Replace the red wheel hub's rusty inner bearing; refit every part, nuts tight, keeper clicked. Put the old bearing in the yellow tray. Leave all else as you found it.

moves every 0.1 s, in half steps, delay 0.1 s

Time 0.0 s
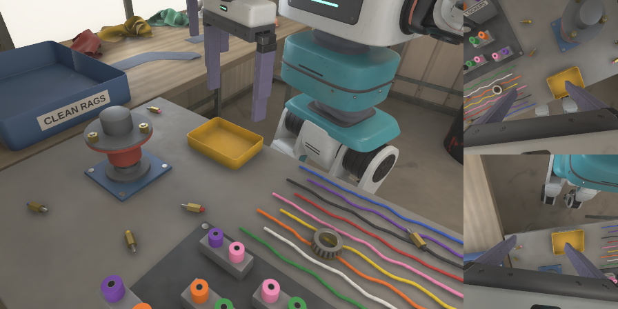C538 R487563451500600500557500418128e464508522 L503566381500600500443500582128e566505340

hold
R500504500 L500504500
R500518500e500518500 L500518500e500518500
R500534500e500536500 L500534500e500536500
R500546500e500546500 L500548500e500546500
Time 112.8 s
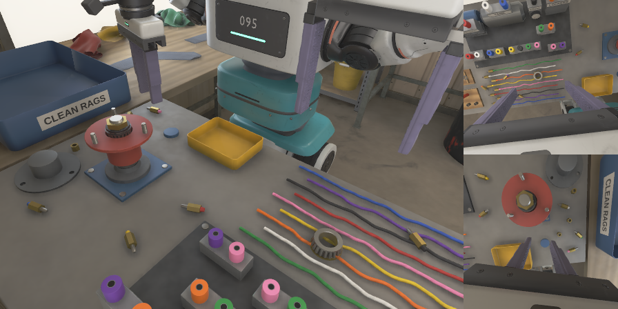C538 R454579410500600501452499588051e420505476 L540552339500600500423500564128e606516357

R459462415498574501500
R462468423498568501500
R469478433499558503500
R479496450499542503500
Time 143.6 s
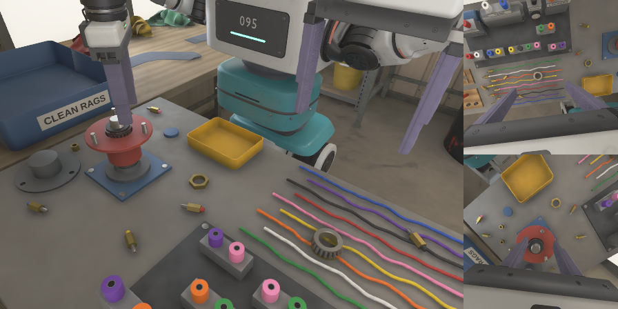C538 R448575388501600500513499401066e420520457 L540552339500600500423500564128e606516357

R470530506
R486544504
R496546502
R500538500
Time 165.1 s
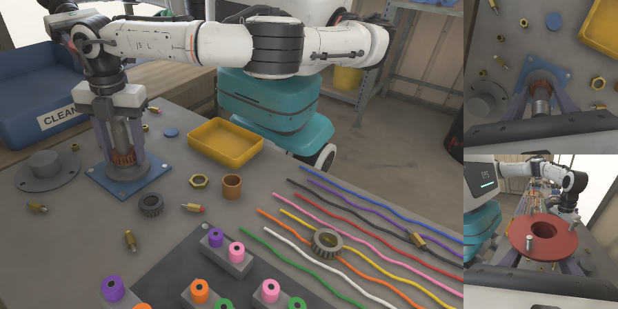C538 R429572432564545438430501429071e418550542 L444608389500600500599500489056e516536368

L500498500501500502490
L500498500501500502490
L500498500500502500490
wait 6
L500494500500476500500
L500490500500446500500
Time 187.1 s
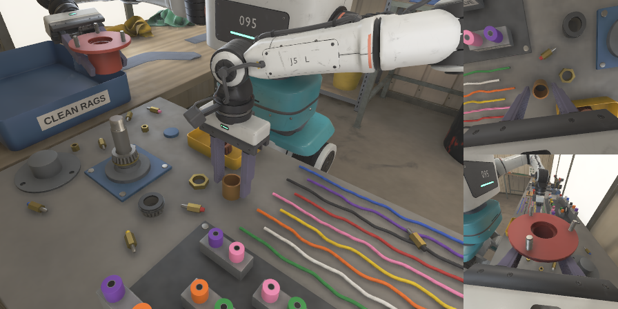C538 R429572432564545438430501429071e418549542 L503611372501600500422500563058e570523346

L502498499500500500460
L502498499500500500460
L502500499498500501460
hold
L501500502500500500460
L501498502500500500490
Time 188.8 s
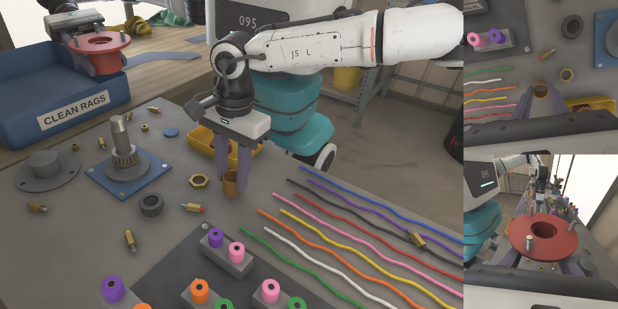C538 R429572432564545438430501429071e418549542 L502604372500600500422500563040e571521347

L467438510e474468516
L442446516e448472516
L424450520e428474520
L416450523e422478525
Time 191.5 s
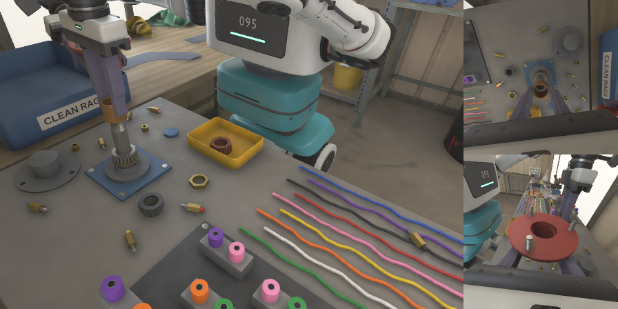C538 R429572432564545438430501429071e418550542 L444578389500600500423500563040e518516376

L502544499
L503550501
L503554501
L500550500
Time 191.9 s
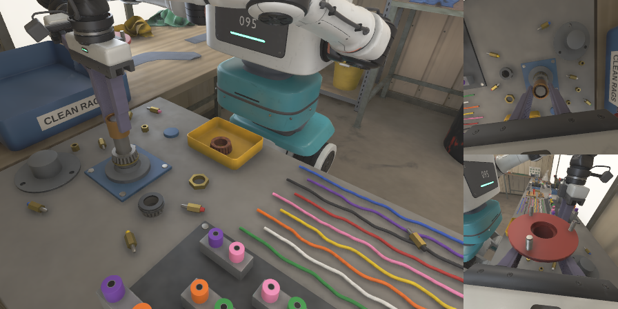C538 R429572432564545438430501429071e418549542 L444590389500600500423500563040e518520374

L500538500
L501526502
L503512501
hold
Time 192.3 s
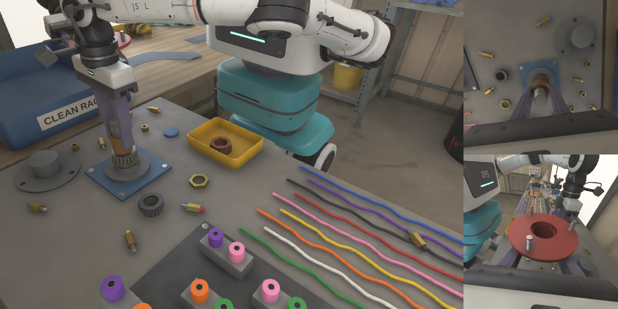C538 R429572432564545438430501429071e418549542 L444596389500600500423500563040e517523373

hold
L502502499500500500516
hold
hold
hold
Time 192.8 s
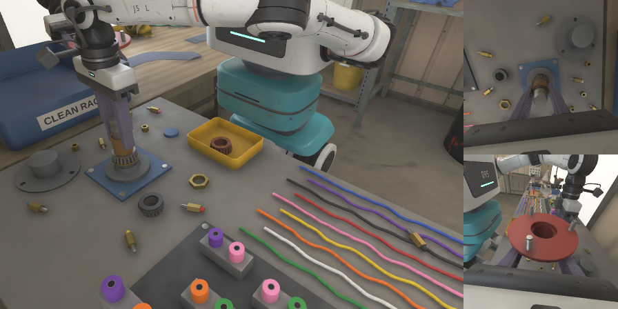C538 R429572432564545438430501429071e418549542 L444596389500600500423500563055e517523373

hold
L501498502
L501490502
L500474500
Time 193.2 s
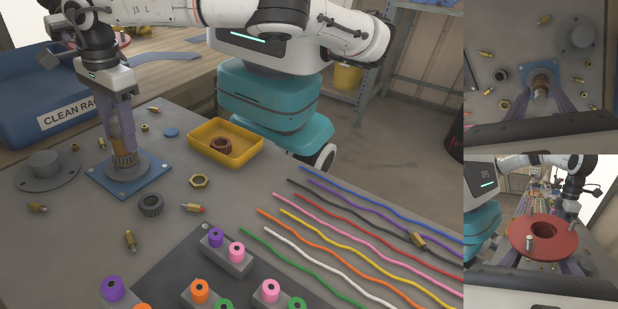C538 R429572432564545438430501429071e418549542 L444596389500600500423500563056e517522373

L500450500e505476511
L501424502e507466517
R504490498 L506414499e510462518
R507490491 L514422496
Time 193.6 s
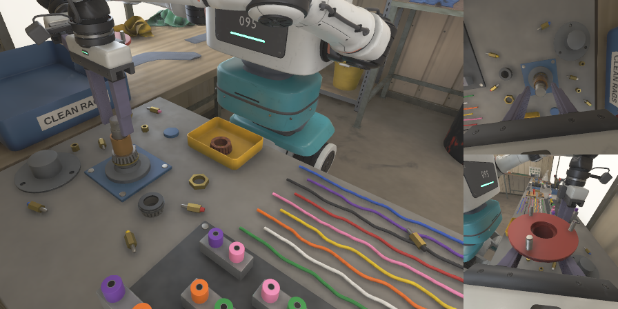C538 R430572432564545438430501429071e418549542 L444581389500600500423500563056e518516376

R511490476 L531440487
R515490463 L555460472
R522488449 L578472460
R527486436 L592476456e590474446
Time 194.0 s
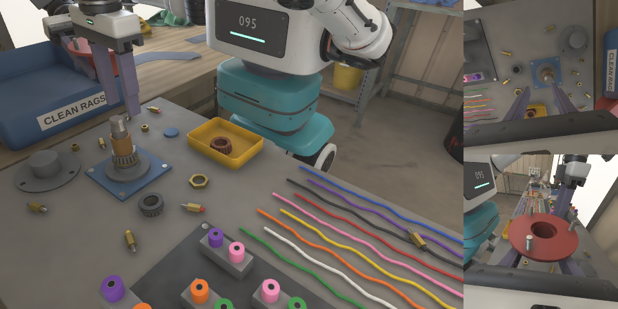C538 R433571422564545438430501429071e414550536 L457571382500600500423500563056e529510369

R530486428 L598478454500500500500e595476453
R531486426 L599478453e597484456
R530484424 L598478454e594492461
R530482422496502500500 L598478454e593496469
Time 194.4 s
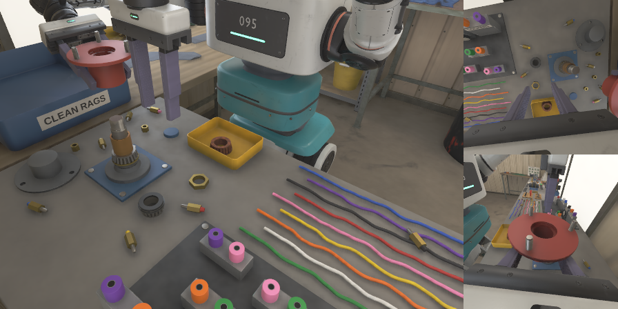C538 R440570405564546438430501428071e408551522 L478566371499600500423499563056e550506359

R528484425 L599478453e594502475
R526486430 L598478454e592506482
R523488438e489492439 L598478454e590510485
R518492451 L598478454e589514490
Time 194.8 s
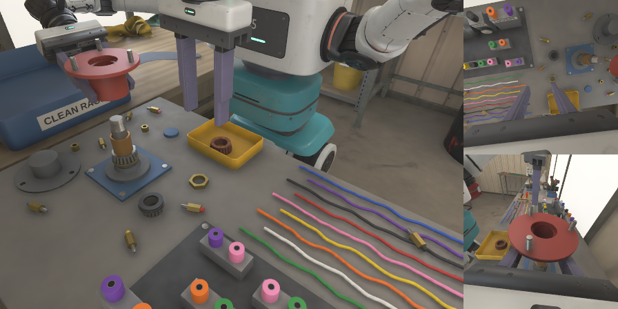C538 R445569390564545438430501429071e404551508 L499562360499600500423499563056e571508354

R512504467 L598478454e587518495
R505518481 L598476454e582520499
R501522493 L596476454e578522504
R499516498 L596478454e572524506
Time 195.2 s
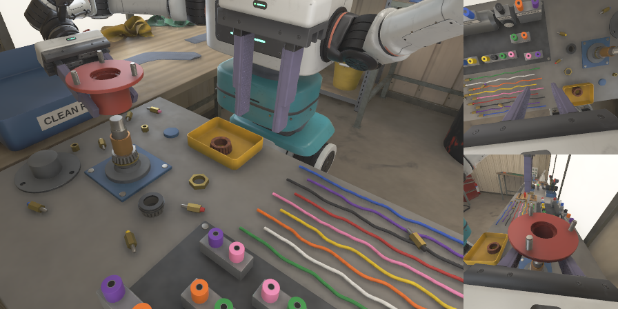C538 R446574386564545437430500429071e403552503 L517557351499600500423499563056e590512353

R501508502 L595478457e568524510
L591480459e562514517
R499494503 L576482463e548510516
L552486475e530510509
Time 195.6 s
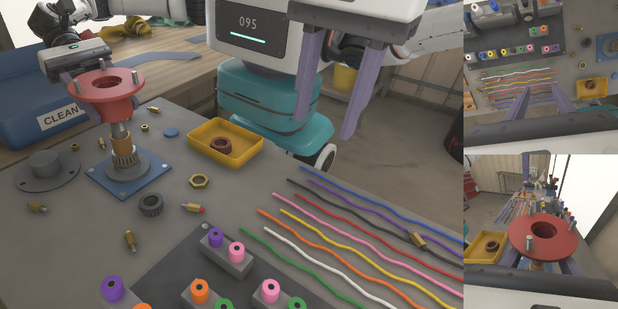C538 R447576386563545437430500429071e403553504 L537553341499600500423499563056e604517356

L529492487e515506504
L511496495
hold
hold
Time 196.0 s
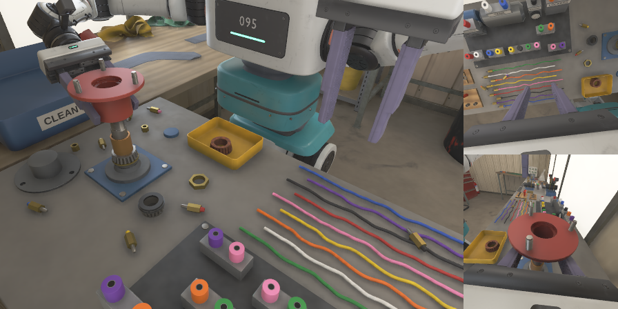C538 R446576386563545437430500429071e403553504 L540552339500600500423500563056e606517356

hold
hold
R501500502
R501512502
R501530502
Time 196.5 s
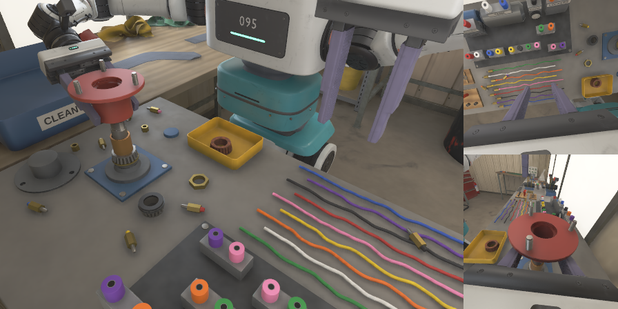C538 R447578386563545437430500429071e403554504 L540552339500600500423500563056e606517356

R499540503
R499542503
R499536503
R501532502
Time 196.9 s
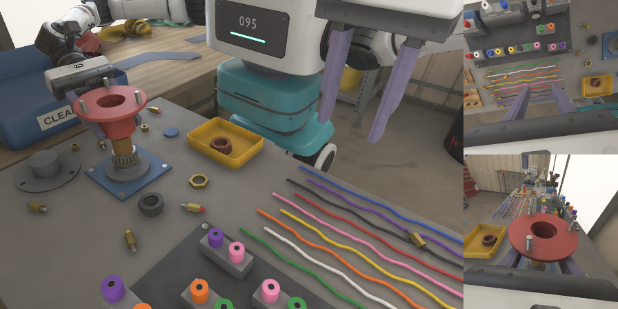C538 R446588386563545437430500429071e403558504 L540552339500600500423500563056e606517356

R501528502
R501520502
R501514502
R501504502
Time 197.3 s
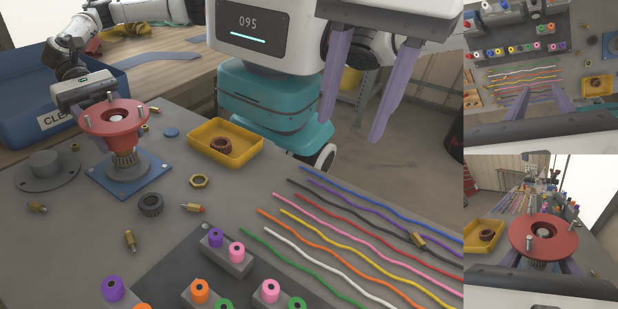C538 R446595386563545437430500429071e404560504 L540552339500600500423500563056e606517356

hold
hold
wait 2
R501498502
R501508502
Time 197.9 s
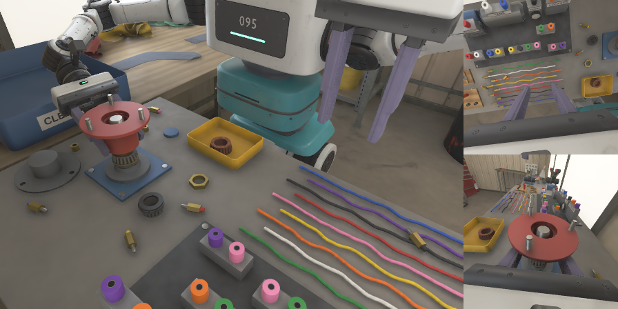C538 R446595386563545437430500429071e404561504 L540552339500600500423500563056e606517356

R501516502
R500520500
R500518500
R501516502
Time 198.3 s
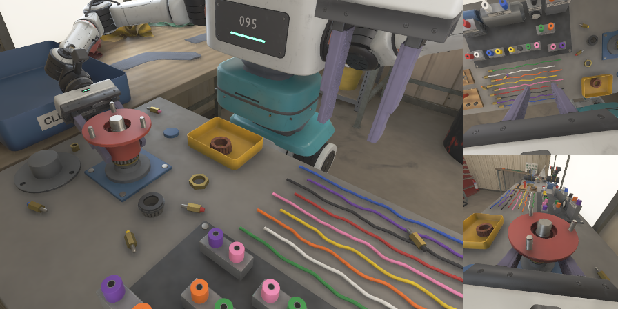C538 R446601386564545437430500429071e404563503 L540552339500600500423500563056e606517356

R499512503
R499508503
R498500501
hold
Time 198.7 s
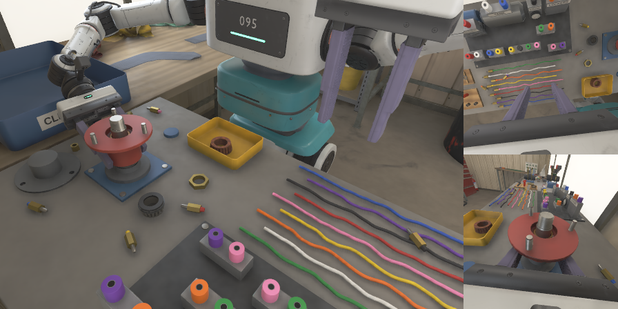C538 R446603386563545437430500429071e404564503 L540552340500600500423500563056e606517356

hold
R498494501
hold
hold
hold
R499494503
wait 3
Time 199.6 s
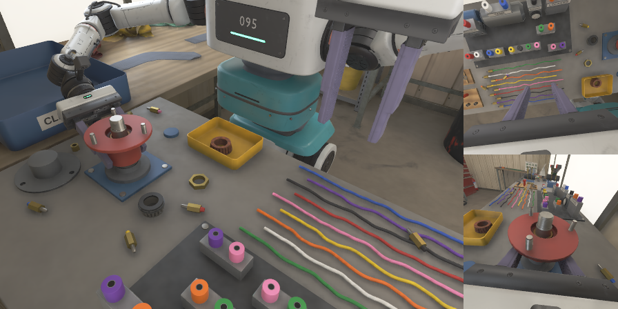C538 R446603386563545437430500429071e404564503 L540552339500600500423500563056e606517356

R501494502499500498523
R502500499500500500500
hold
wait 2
R493502509
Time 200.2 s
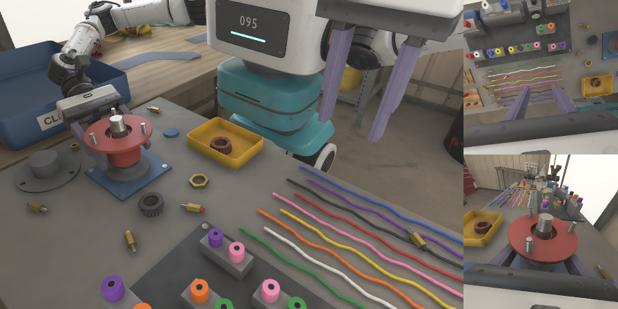C538 R446603386563545437430500429094e404564503 L540552340500600500423500563056e606517356

R486496517
R473486529
R458474540
R451466547
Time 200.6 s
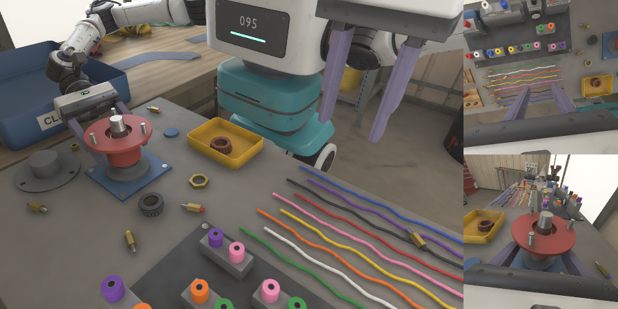C538 R442601391563545437429500429094e405562509 L540552339500600500423500563056e606517356

R447462549
R454456544
R465448535
R480434519
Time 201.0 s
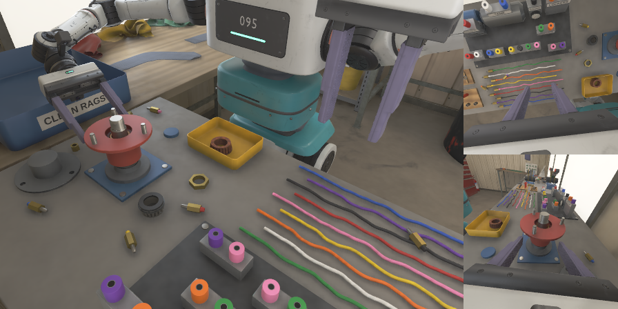C538 R432592401563545437429500429094e406558517 L540552340500600500423500563056e606517356

R493424505502500504500
R510430487508500508500
R524448470515500515476e487468454
R535470459520498522500e485464435
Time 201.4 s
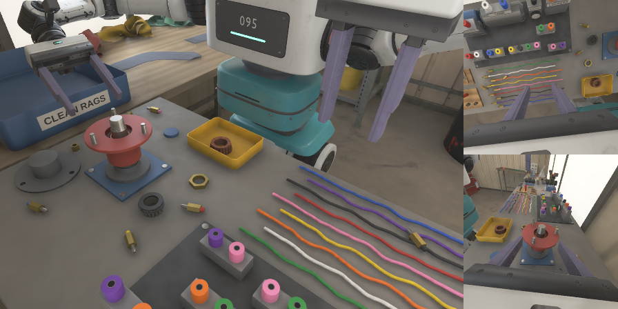C538 R432577401561550439429500429094e405553513 L540552340500600500423500563056e606517356

R540484452524500525500e489460418
R541496449524500526500e494458409
R540502450524500526500e501454402
R540504450524502526500e510450402
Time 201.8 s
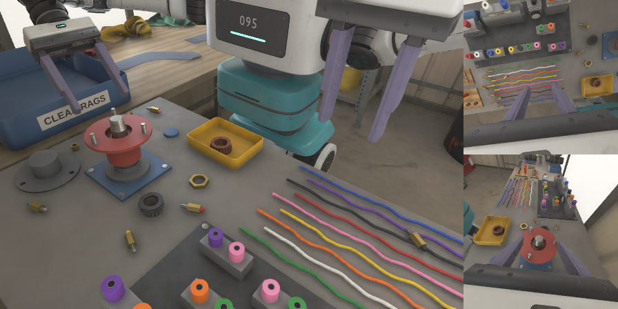C538 R440574390550571451430500428070e403544493 L540552340500600500423500563056e606517356

R540504452524502526500e520446400
R540506452524500526500
R540506450524500526500
R539508453525500528500
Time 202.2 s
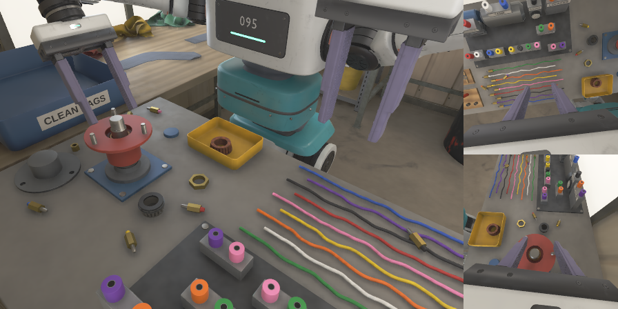C538 R449576378532589468430500429070e409532470 L540552340500600500423500563056e605517356

R539512453525500528500
R539522453524500526500
R539534453524500526500
R537554456522500525500
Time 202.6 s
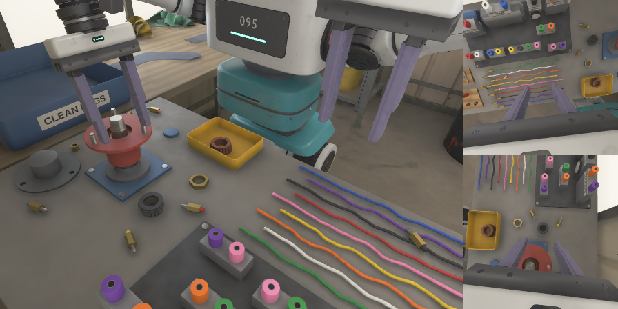C538 R456579369516598485430501429070e425525446 L540552340500600500423500563056e606517356

R535574459519500524500
R524588470514500518500
R514592483508500509500
R505578491502500504500
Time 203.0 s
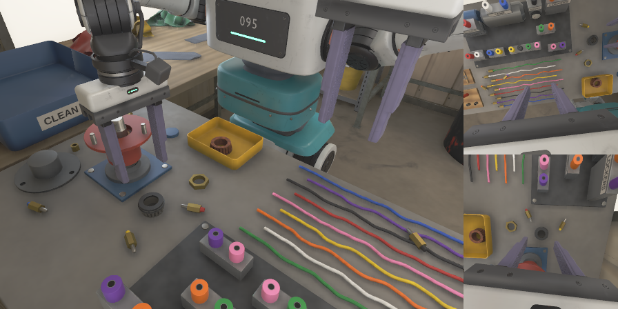C538 R463596361501600500430500429070e439532432 L540552339500600500423500563056e606517356

R503554497
R502528499
R500510500
R500500500500500500500
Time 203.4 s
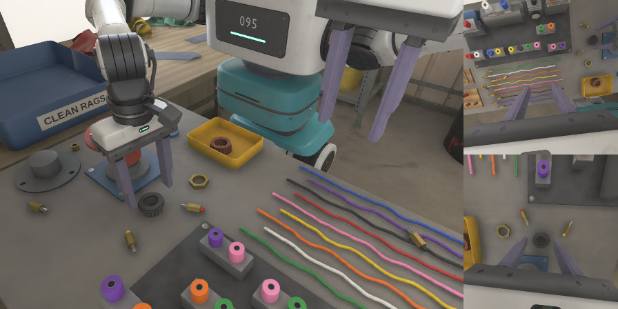C538 R463606360500600500430500429070e439535432 L540552340500600500423500563056e606517356

hold
R500500500
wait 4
R499500498
R497502499
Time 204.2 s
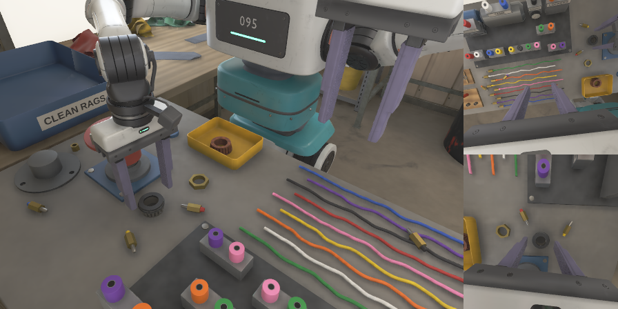C538 R463606360500600500430500429070e439536431 L540552340500600500423500563056e606517356

hold
hold
hold
R500506500
R500516500
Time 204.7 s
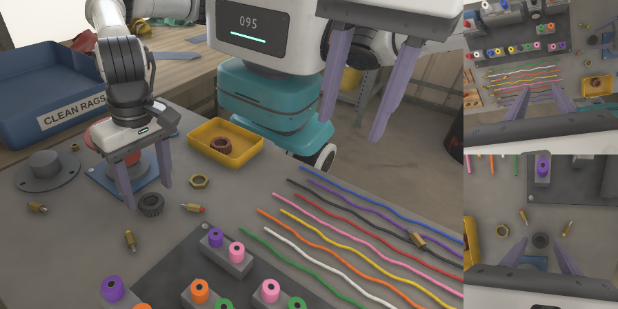C538 R463606360500600500430500429070e439536431 L540552340500600500423500563056e606517356

R500522500
R500524500
R500522500
R500518500
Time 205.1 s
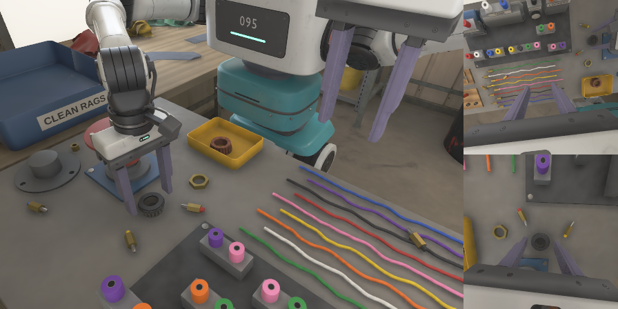C538 R463611360500600500430500429070e438538431 L540552340500600500423500563056e606517356

R500510500
R500504500
hold
R501500502500500500460
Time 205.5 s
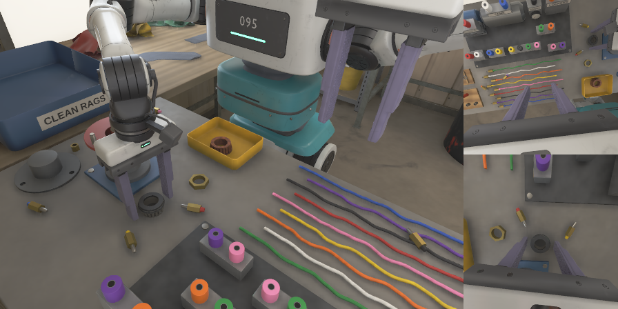C538 R463613360500600500430500429070e438539431 L540552340500600500423500563056e606517356

R501500502500500500460
R500500500500500500460
hold
R500500500500500500460
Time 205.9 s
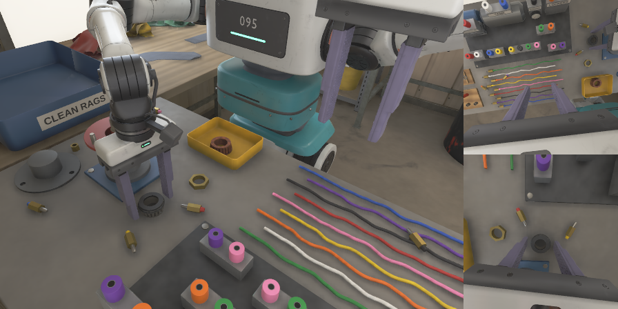C538 R463613360500600500430500429051e438539431 L540552340500600500423500563056e606517356

R500500500500500500460
R500500500500500500490
R500500500500500500490
R500500500500500500490
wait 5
R500488500
R500474500
R500450500
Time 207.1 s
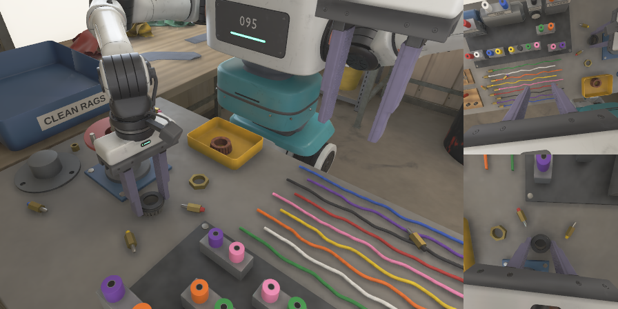C538 R463609361500600500430500429051e438538431 L540552339500600500423500563056e606517356

R500430500
R500412500
R498404501
R493402509500494500500
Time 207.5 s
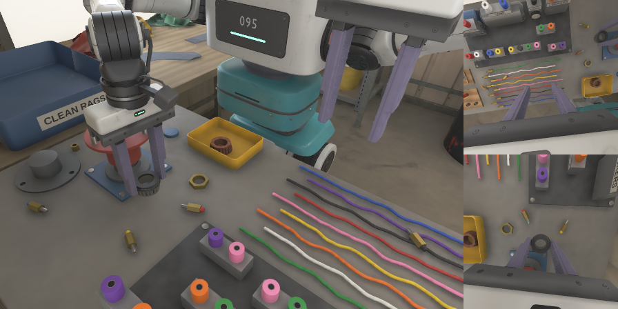C538 R462590361500600500430500429051e440530432 L540552339500600500423500563056e606517356

R485406522500490500500e498448520
R474418540500482500500
R463432555500472500500
R453452568500466500500
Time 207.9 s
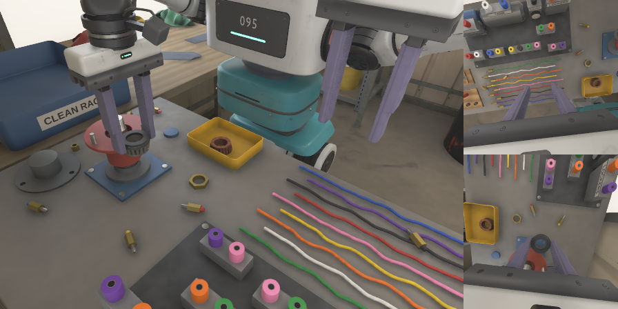C538 R456574370500600499443499418051e435520440 L540552339500600500423500563056e606517356

R447468575502462499500 L500500500
R449480574502464499500
R454488565502468499500
R465502550503476501500
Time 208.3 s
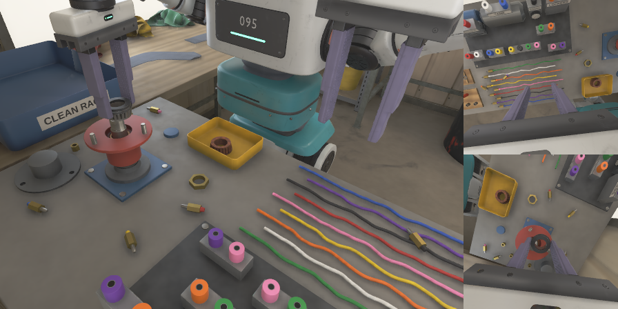C538 R447570384500600499464499407051e423519454 L540552340500600500423500563056e606517356

R477518534503484501500
R489528516502492499500
R495528504
R500518500
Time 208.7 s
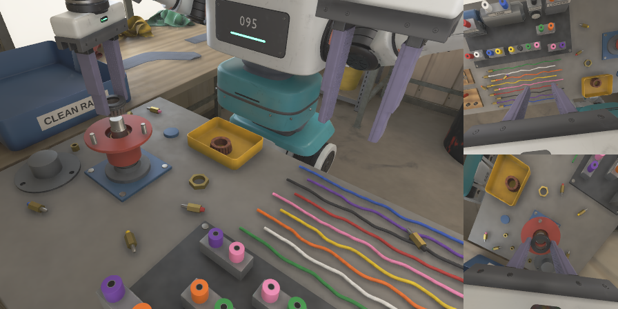C538 R444575389500600500471500404051e418522458 L540552339500600500423500563056e606517356

hold
hold
R500498500
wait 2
R500510500
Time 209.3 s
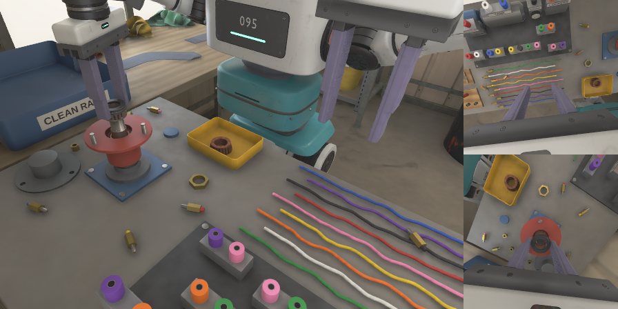C538 R444576389500600500471500404051e418522458 L540552339500600500423500563056e606517356

R500520500500498500500
R500526500
R500524500
R500522500
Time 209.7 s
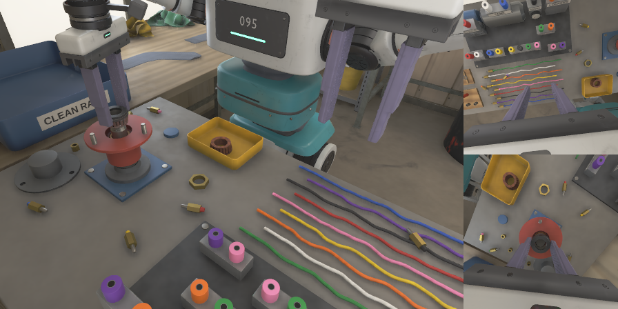C538 R444581389500600500472500404051e417525458 L540552339500600500423500563056e606517356

R500520500
R500520500
R500520500
R500524500
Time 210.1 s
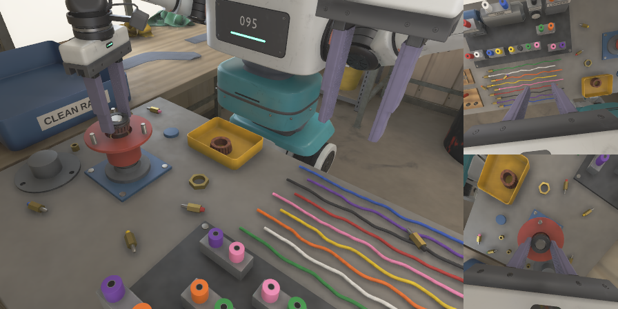C538 R444584389500600500472500404051e417526458 L540552340500600500423500563056e606517356

R500524500498500501500
hold
R502506499
hold
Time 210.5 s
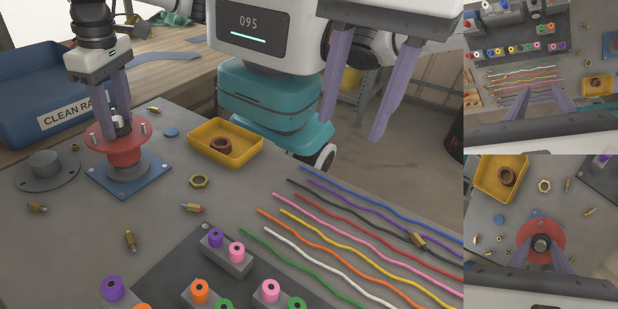C538 R444587389500600500471499404051e416527458 L540552340500600500423500563056e606517356

hold
R499504498
R499506498e502496499
R499510498
hold
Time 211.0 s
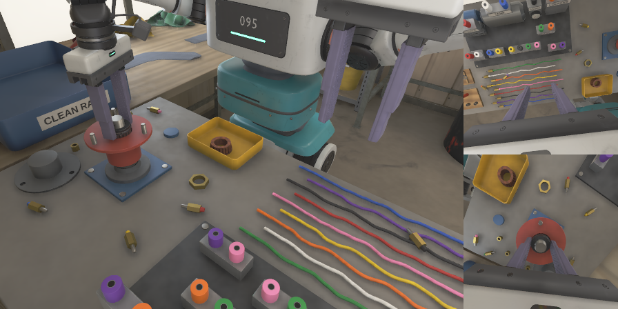C538 R444588389500600500471500404051e416527458 L540552340500600500423500563056e606517356

R501512497
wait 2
R501504497
R502500499500500500515
hold
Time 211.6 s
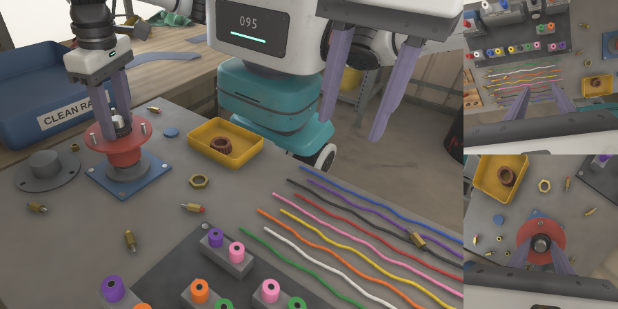C538 R444588389499600500471500404051e416527458 L540552340500600500423500563056e606517356

hold
R499498498
R497496499
R500486500
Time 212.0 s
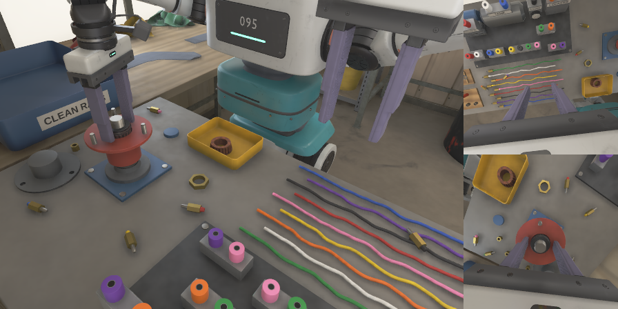C538 R444587389500600500471500404066e416527458 L540552339500600500423500563056e606517356

R500472500
R502452499
R506442499500498500490
R523456497500492500500
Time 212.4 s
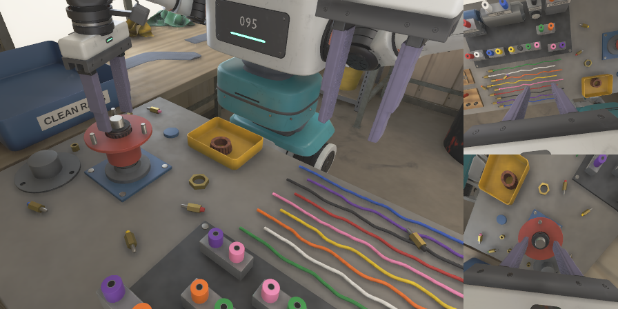C538 R444578389499600500472499404066e418523458 L540552339500600500423500563056e606517356

R541482493500488500500
R564502488500482500500
R582516482500476500500
R592524482500472500500
